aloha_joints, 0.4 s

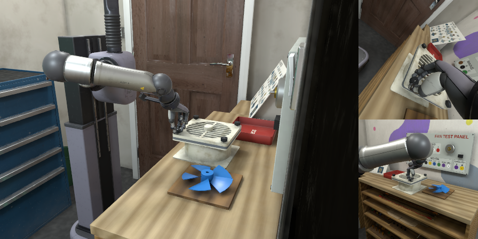R joints 138 69 36 114 -50 -51 -51, 426 -173 109, 0 -1 -100, 27 96 -1, 14, tips 13 26 104, 21 52 105, 5 53 105, -8 36 47. Torso joints 700. Base. Camera 803 -1007 463, -38 86 -33, 91 41 0
[2.417, 1.201, 0.633, 1.990, -0.872, -0.887, -0.893, 0.18, 0.013, 0.026, 0.104, 0.021, 0.052, 0.105, 0.005, 0.053, 0.105, -0.008, 0.036, 0.047, 0.700, 0.000, 0.000, 0.000]

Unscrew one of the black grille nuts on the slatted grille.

[2.123, 0.903, 0.848, 1.630, -0.601, -1.424, -1.835, 0.00, 0.013, 0.037, 0.100, 0.019, 0.046, 0.103, 0.005, 0.046, 0.103, -0.008, 0.036, 0.047, 0.700, 0.000, 0.000, 0.000]
